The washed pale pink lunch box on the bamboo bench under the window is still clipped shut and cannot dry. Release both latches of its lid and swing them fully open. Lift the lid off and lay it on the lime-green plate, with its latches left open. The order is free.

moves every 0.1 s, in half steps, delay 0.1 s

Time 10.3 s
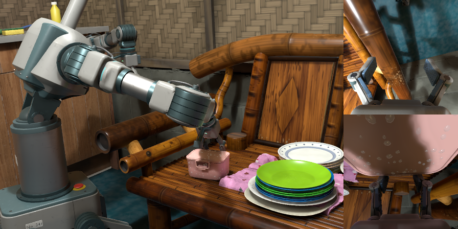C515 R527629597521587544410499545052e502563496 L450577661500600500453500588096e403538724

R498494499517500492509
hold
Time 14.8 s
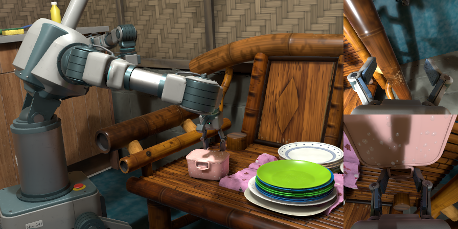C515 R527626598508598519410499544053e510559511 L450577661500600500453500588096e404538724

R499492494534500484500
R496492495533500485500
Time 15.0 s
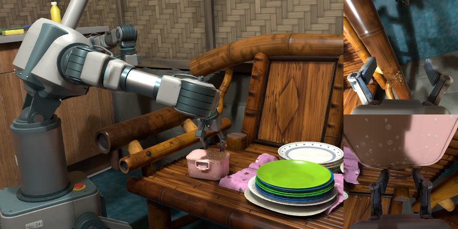C515 R527626597515594531410499544053e507559504 L450577661500600500453500588096e404538724

R496492495530500486510
R497494498517500492500
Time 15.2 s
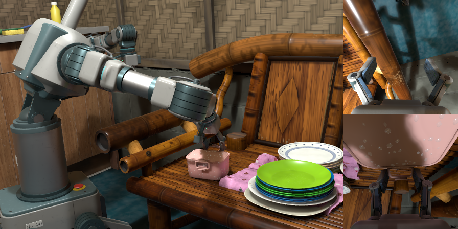C515 R527625597520588542410499544053e504559497 L450577661500600500453500588096e404538724

hold
R500498500
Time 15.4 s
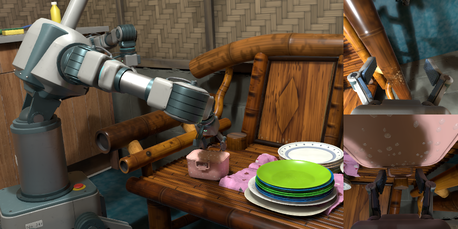C515 R527625597522586547410499544063e502559494 L450577661500600500453500588096e404538724

hold
hold
hold
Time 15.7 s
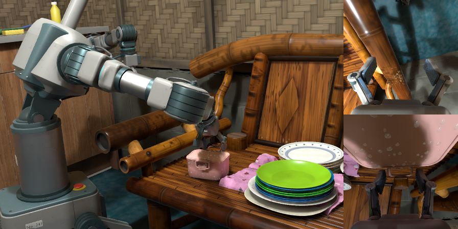C515 R527625597522586546410499544063e502559494 L450577661500600500453500588096e404538724

hold
hold
R499494502
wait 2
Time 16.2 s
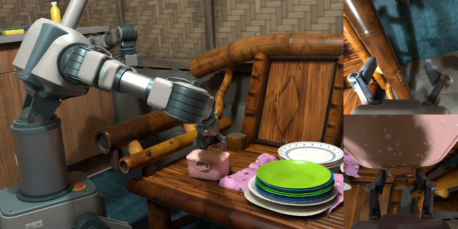C515 R527625597522586546410499544063e502559494 L450577661500600500453500588096e404538724

R498498499
hold
R494488494
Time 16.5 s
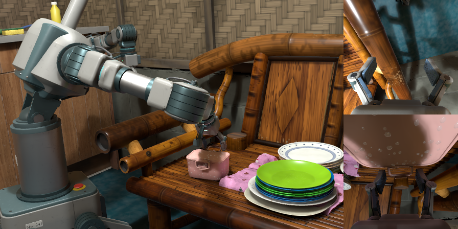C515 R527625597522586546410499544063e502559494 L450577661500600500453500588096e404538724

R491474485
R484468466497500501500
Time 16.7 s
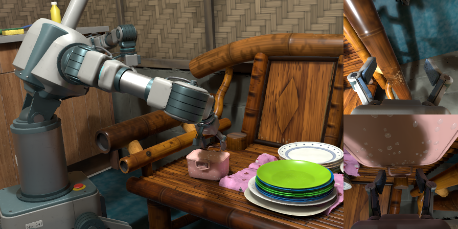C515 R526623596522586546410499544063e501559493 L450577661500600500453500588096e404538724

R471472444
R462482429496500502500
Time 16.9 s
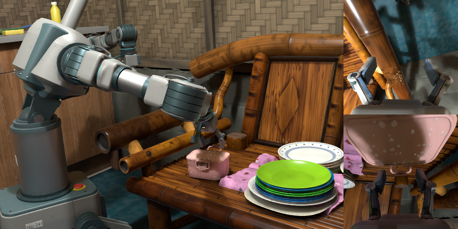C515 R524620591521587545410499544063e500557490 L450577661500600500453500588096e404538724

R457496418493498503500
R457510418493498503500
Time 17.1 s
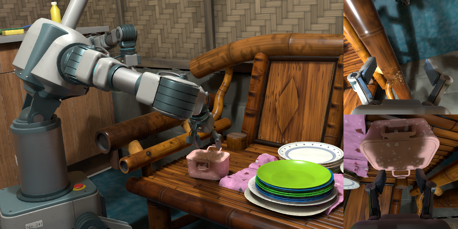C515 R520619583521587544410499544063e495553483 L450577661500600500453500588096e404538724

R460518421494500501500
R466522434494500501500
